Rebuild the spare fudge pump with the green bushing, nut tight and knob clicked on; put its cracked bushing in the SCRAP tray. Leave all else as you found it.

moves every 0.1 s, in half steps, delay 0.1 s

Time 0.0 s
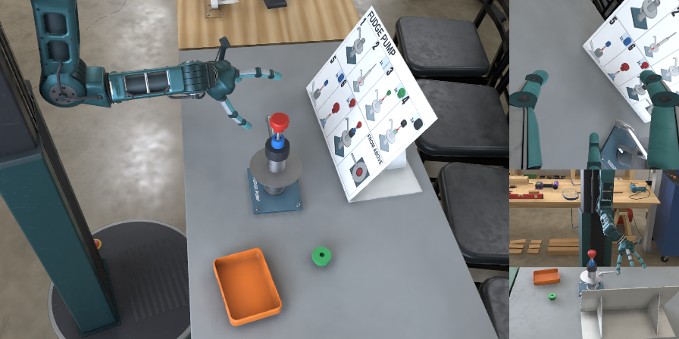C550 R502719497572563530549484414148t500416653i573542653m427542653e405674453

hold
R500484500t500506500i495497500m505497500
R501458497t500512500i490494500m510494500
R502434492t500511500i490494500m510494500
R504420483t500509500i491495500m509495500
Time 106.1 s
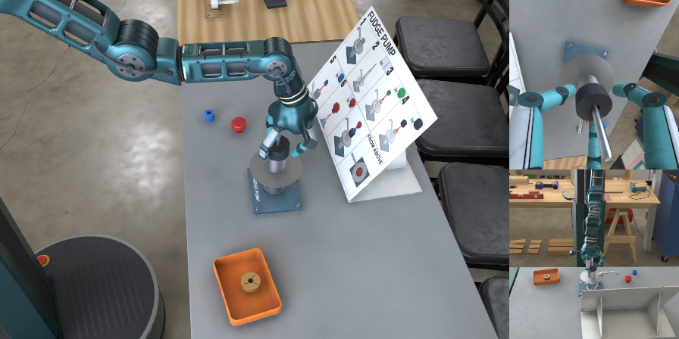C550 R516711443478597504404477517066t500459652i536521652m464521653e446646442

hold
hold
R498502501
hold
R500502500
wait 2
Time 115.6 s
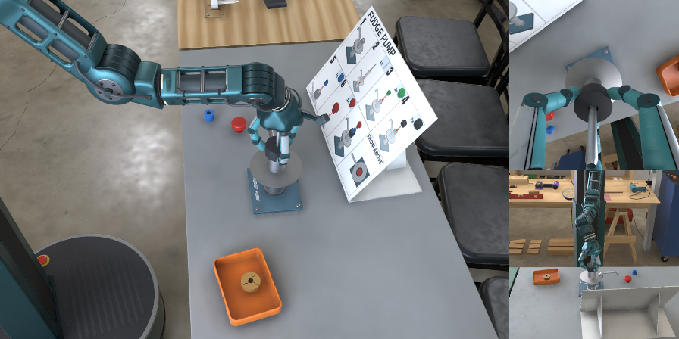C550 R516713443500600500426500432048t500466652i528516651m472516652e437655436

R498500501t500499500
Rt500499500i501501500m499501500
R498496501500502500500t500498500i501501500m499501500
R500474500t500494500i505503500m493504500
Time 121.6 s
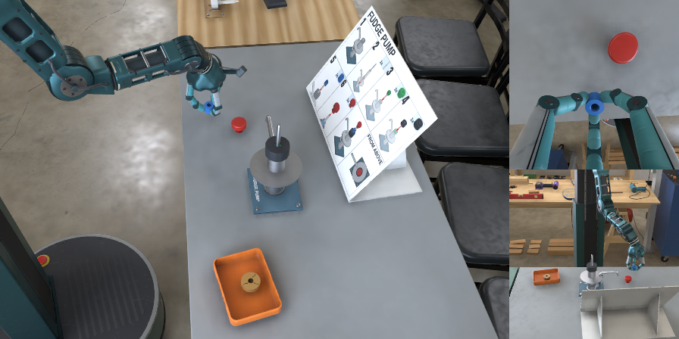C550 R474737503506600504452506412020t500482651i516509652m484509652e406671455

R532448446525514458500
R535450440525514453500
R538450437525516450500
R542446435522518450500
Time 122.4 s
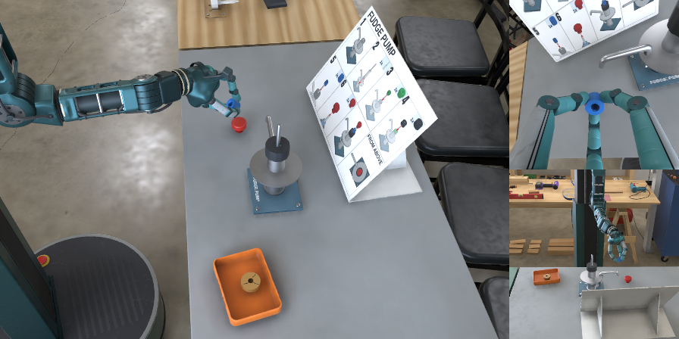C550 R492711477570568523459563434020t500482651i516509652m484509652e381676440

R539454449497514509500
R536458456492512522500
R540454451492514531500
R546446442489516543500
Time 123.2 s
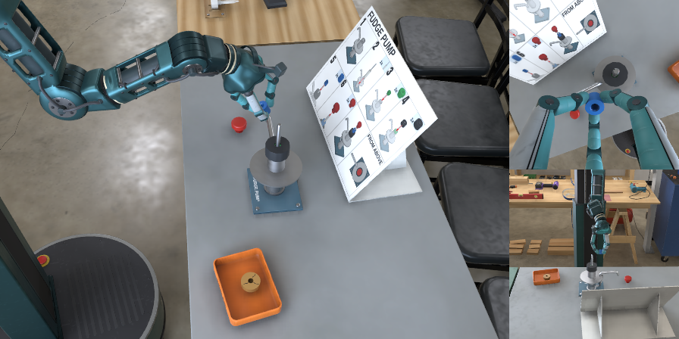C550 R508692454535593504425531441020t500482651i516509652m484509652e410671441

R536458453496512550500
R526472467497510540500
R515496479497506525500
R510518486499504513500
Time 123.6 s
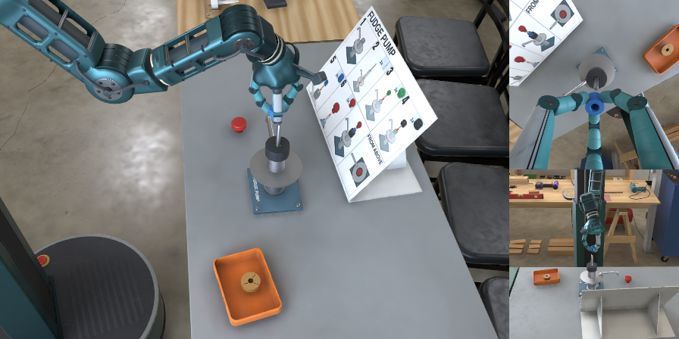C550 R514685445504600500415504448020t500482651i516509652m484509652e435656438

R505522492
R502512496500500500500
hold
hold
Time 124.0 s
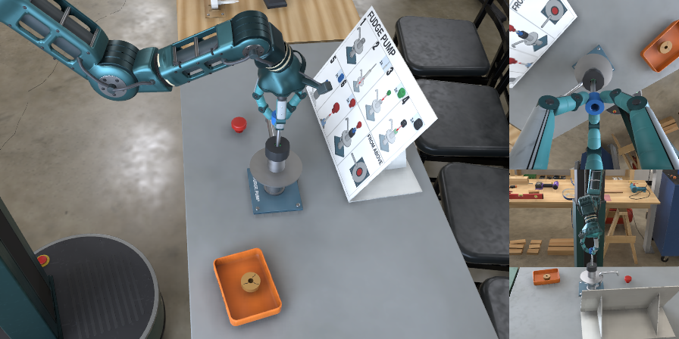C550 R515688443500600500414500449020t500482651i516509652m484509652e438654437

R500502500
R501510502t500527483i463479469
R502520503
R502528503
R501534502
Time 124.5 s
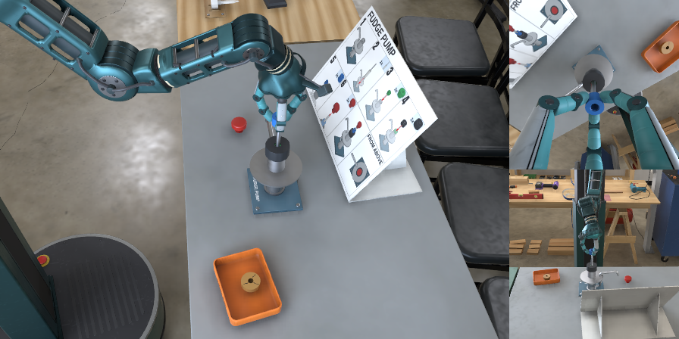C550 R516690443500600500414501449020t500482651i516509652m484509652e438654437

R500548500
R500556500
R500552500
R500538500
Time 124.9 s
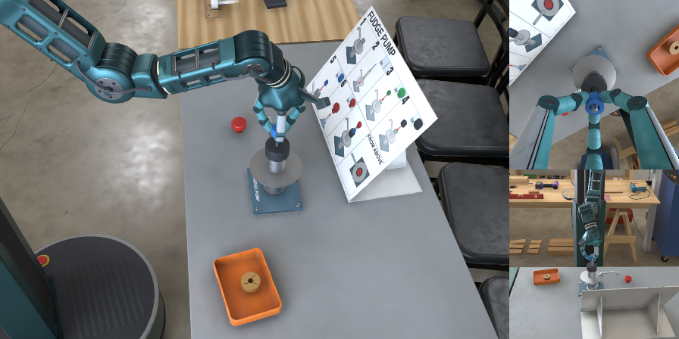C550 R516699444500600500414500449020t500482651i516509652m484509652e436656437

R500526500
R500520500
R500512500
hold
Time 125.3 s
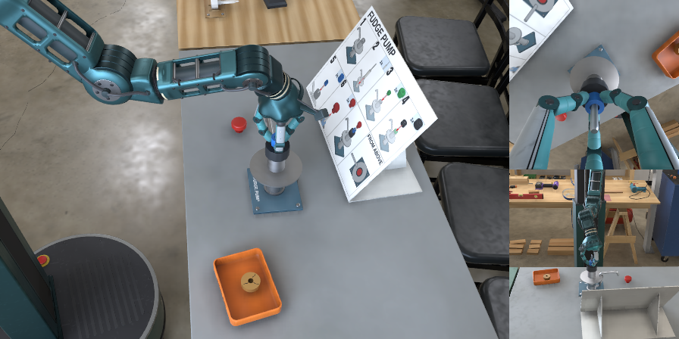C550 R516706444500600500414501449020t500482651i516509652m484509652e435657437

hold
Rt500514493i479488488m521489488
Rt500501500i499500500m501500500
R500504500500498500500t500499500i501500500m499500500
Rt500499500i501501500m499501500
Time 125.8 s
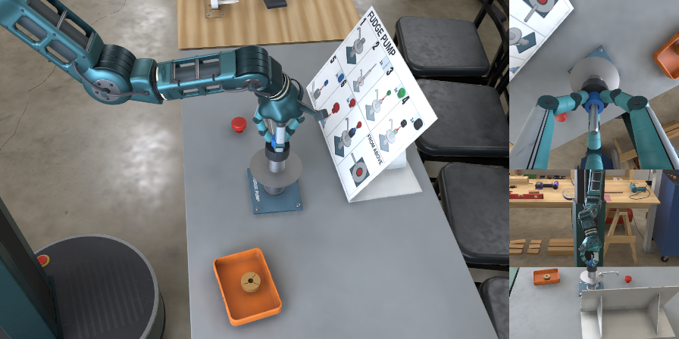C550 R516706444501600500415501448023t500480652i517510652m483510652e435657437

Rt500499499i501501500m499501500
R499502498499502503500t500498499i502501500m498501500
R499480498t500491500i509505500m491505500
R500454500t500485500i516509500m484509500
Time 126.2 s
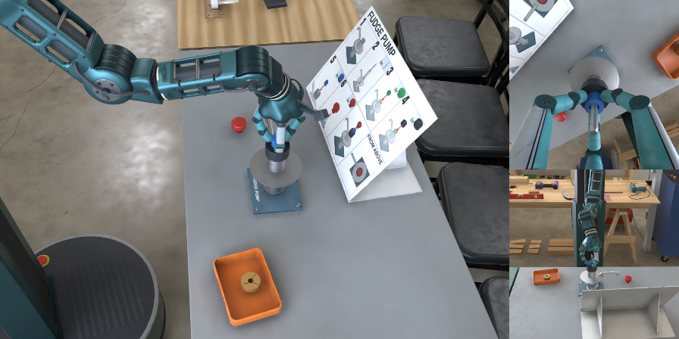C550 R516706444500600500414500448027t500478651i519511652m481511652e435656437

R500428500t500487501
R498420501i507504501m493504501
R495424508
R491436520500498500500
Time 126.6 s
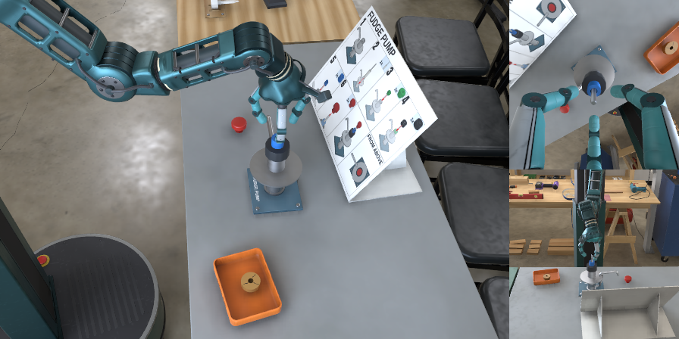C550 R516692444500600500414500449058t500464652i533519652m467519652e437655437

R482472545500492500500t500499500
R472510571500486500500
R463540583499484503500
R464554585500484500500
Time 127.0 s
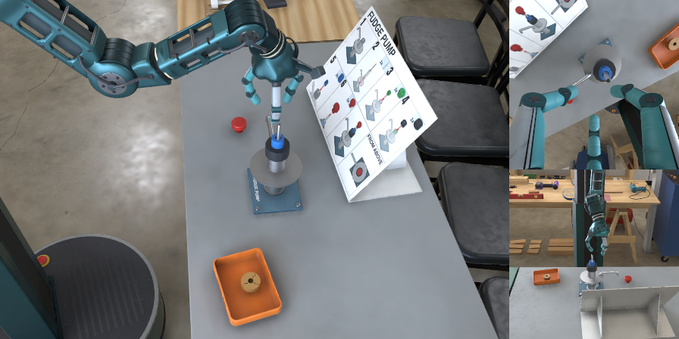C550 R510689457500600500419500442058t500463652i532519653m468519653e435657443

R467566581500484500500
R468574575500484500500
R470576572500484500500
R470576572502484499500
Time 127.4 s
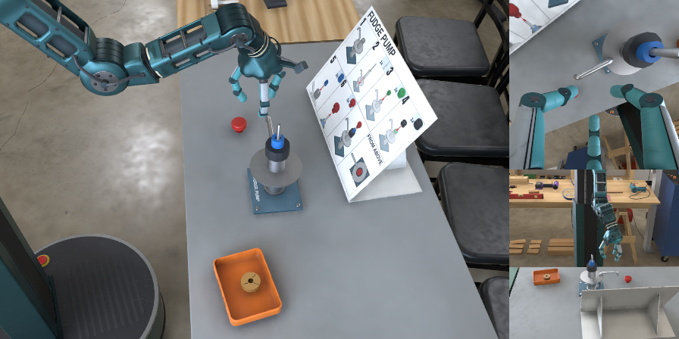C550 R504704473500600499426500433058t500463652i532519653m468519653e428661449

R468576573502484499500
R468576573502484499500
R470576572500482500500
R471574566500484500500
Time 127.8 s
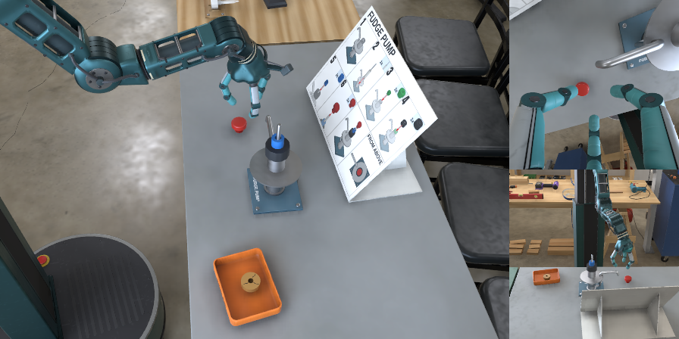C550 R498720488500600499435500424058t500463652i532519653m468519653e423663454

R481564548502490499500
R488550526502494499500
R495530510
hold
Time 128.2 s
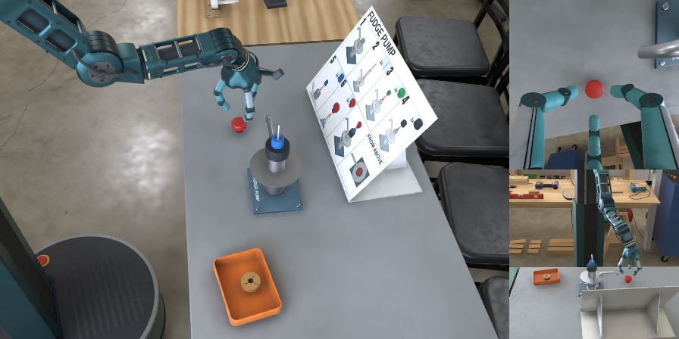C550 R495731495500600499439500421058t500463652i532519653m468519653e423663457

hold
hold
hold
R497518499
R496538498
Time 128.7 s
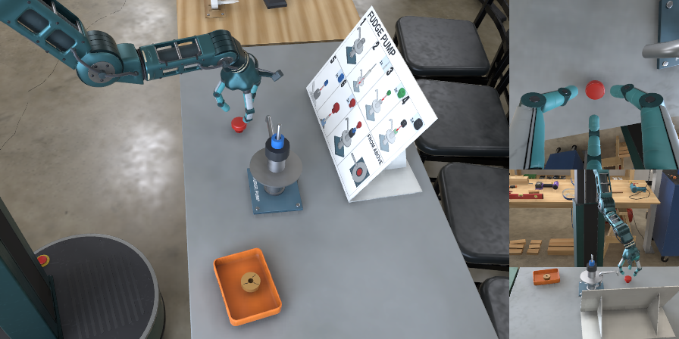C550 R495731495501600500439500421058t500463652i532519653m468519653e423663457

R493548497
R496546498
R497544499
R500536500
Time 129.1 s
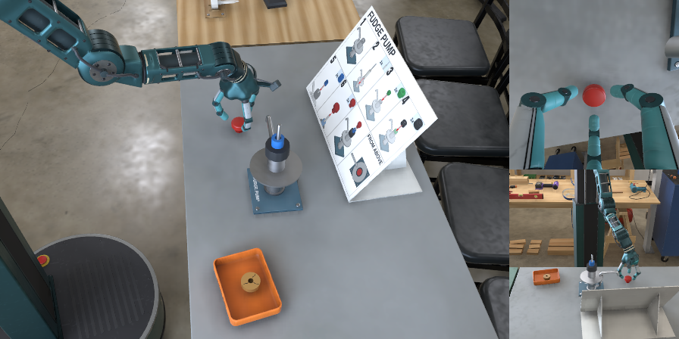C550 R494741495500600500439500421058t500463652i532519653m468519653e425661458

R500520500
hold
hold
hold
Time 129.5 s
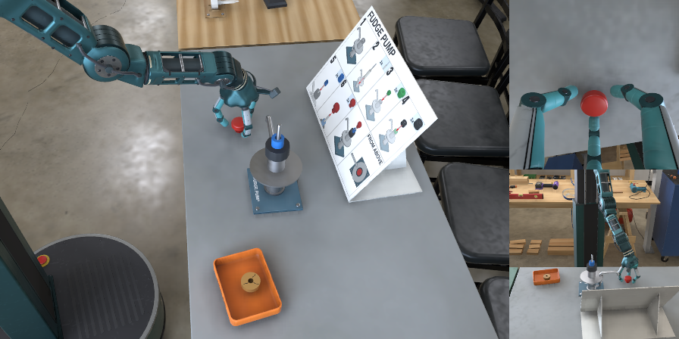C550 R494745495500600500439500421058t500463652i532519653m468519653e426661458

R500500500t500505500i494497500m505497500
Rt500511500i490494500m510494500
R501500502500498500500t500512501i489494500m511494500
Rt500505500i498499499m504498499
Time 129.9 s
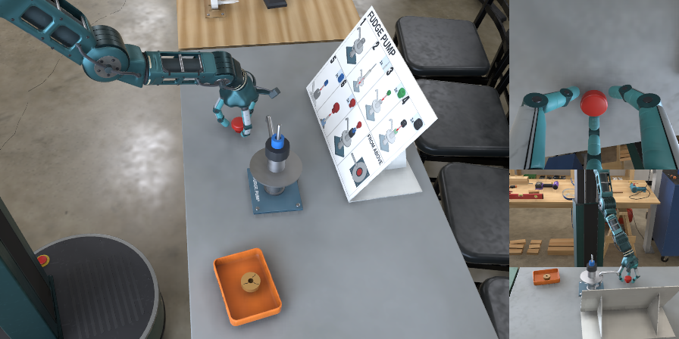C550 R494745495501600500439500421048t500468652i528516653m472516653e426661458

R500500500t500508497i488493495m512493495
R499496498500502500500t500519490i474485485m526485485
R500476500t500530483i463478474m537479474
R500454500t500530483i462478472m538478472
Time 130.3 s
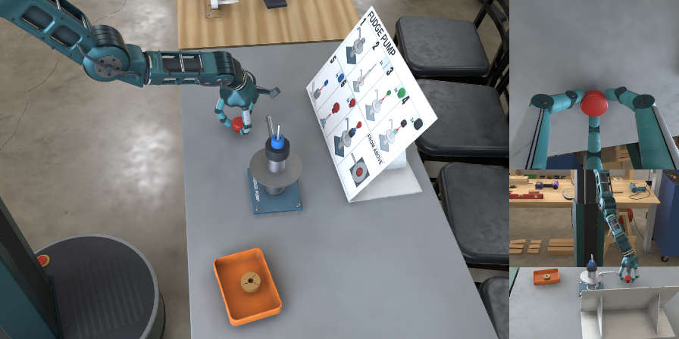C550 R494744495501600500439500421036t500474652i523513652m477513652e426661458

R502434496
R502424489
R509418477501504502500
R514420467501508502500
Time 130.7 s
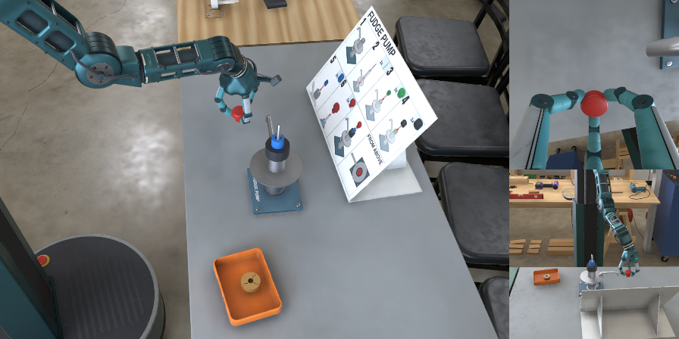C550 R494730493501600500439501421034t500475651i522513652m478513652e422664455

R522422450500512500500
R528426437498514501500
R533430429498516501500
R533432426498516501500
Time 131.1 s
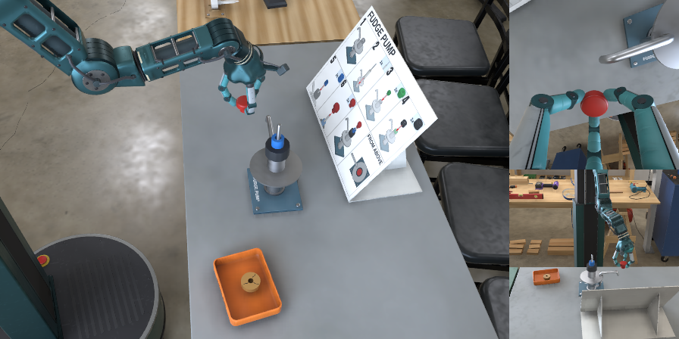C550 R498716484501600500433501426034t500475651i522513652m478513652e423664452

R532434425498516501500
R534434423500516500500
R535434425500516500500
R533434426500516500500
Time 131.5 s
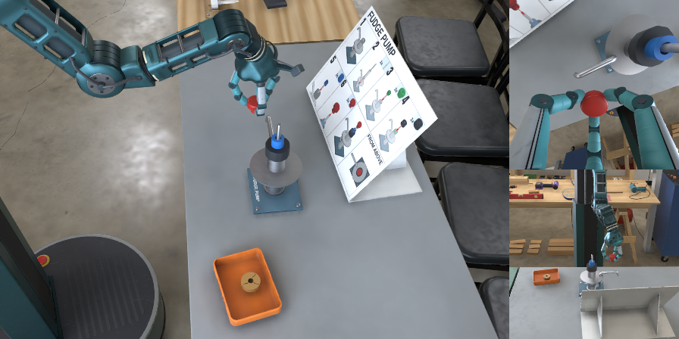C550 R505702468501600500425501434034t500475651i522513652m478513652e428661447

R533434426498514501500
R533434426498514501500
R530444433500514500500
R524458442500514500500
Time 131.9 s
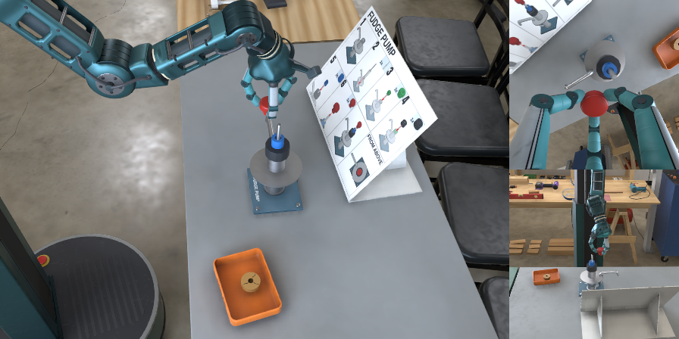C550 R512688453500600500418500443034t500475651i522513652m478513652e436656441

R517488460500510500500
R510514479
R503520493
hold
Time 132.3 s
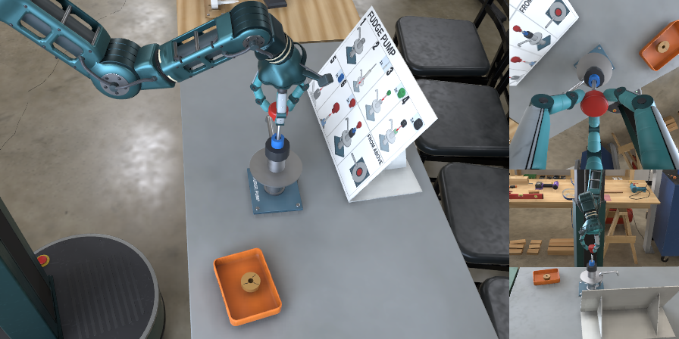C550 R516685443500600501414501449034t500475651i522513652m478513652e439653437

hold
hold
R502508499
R503518501
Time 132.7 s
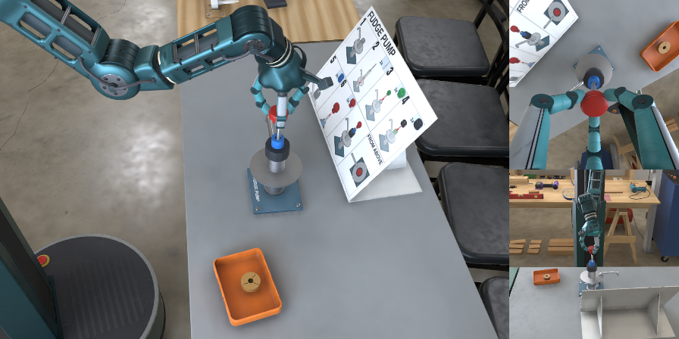C550 R515685443501600500414501449034t500475651i522513652m478513652e439653437

R503524501
R501524502
R500524500
R498522501
